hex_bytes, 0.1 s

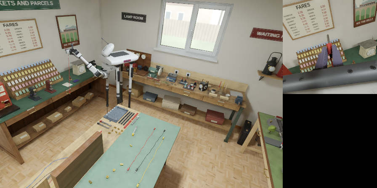R -954 662 2113, -77 8 63, 63 0 77, 14. Base. Camera 1431, 3 52 85, 100 -6 0

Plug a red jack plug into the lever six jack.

800800800800800800FFF87F7B384E
